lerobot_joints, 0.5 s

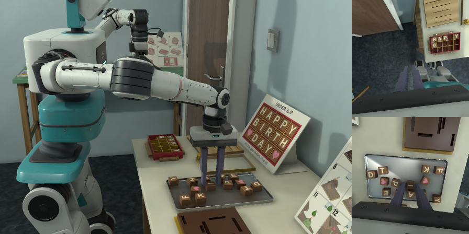R joints 101 45 -116 93 -83 72 -50, 492 -258 37, 0 0 -100, -100 -9 0, 33. L joints 146 70 -118 141 -59 93 76, 260 260 218, 0 0 -100, 16 -99 0, 14. Torso joints 380. Base. Camera 335 -1200 562, 5 94 -33, 100 -5 2
{"right_j1.pos": 100.9, "right_j2.pos": 44.8, "right_j3.pos": -116.2, "right_j4.pos": 93.4, "right_j5.pos": -82.9, "right_j6.pos": 71.6, "right_j7.pos": -49.6, "right_grip.pos": 26, "left_j1.pos": 146.1, "left_j2.pos": 70.4, "left_j3.pos": -117.7, "left_j4.pos": 140.6, "left_j5.pos": -59.4, "left_j6.pos": 93.4, "left_j7.pos": 75.8, "left_grip.pos": 11, "t1.pos": 379.5, "forward.pos": 0.0, "left.pos": 0.0, "turn_left.pos": 0.0}

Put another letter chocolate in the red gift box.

{"right_j1.pos": 100.5, "right_j2.pos": 45.0, "right_j3.pos": -116.4, "right_j4.pos": 93.9, "right_j5.pos": -83.7, "right_j6.pos": 70.8, "right_j7.pos": -49.1, "right_grip.pos": 24, "left_j1.pos": 146.1, "left_j2.pos": 70.4, "left_j3.pos": -117.7, "left_j4.pos": 140.6, "left_j5.pos": -59.4, "left_j6.pos": 93.4, "left_j7.pos": 75.8, "left_grip.pos": 11, "t1.pos": 379.6, "forward.pos": 0.1, "left.pos": 0.0, "turn_left.pos": 0.0}
